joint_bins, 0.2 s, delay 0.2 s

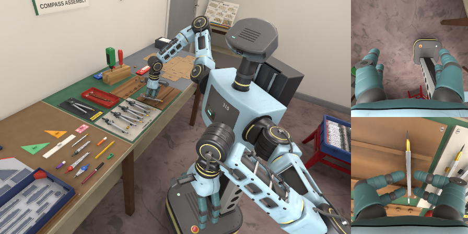R joints 32 134 -64 133 105 -49 -49, 236 -470 22, 2 -2 -100, 61 79 0, 14, tips 19 -15 110, 19 15 110, -19 14 110, -19 -15 109. L joints 91 72 -62 120 106 -115 142, 369 290 208, 1 0 -100, 0 -100 0, 112, tips 19 66 131, 19 -66 131, -19 -66 131, -19 66 131. Torso joints 597. Base. Camera 597 520 731, -37 -69 -62, -91 39 11

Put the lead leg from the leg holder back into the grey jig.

128 127 127 127 127 129 128 30 128 128 128 128 128 128 128 128 128 128 128 128 128 128 128 128 128 128 128 255 128 128 128 128 128 128 128 128 128 128 128 128 128 128 128 128
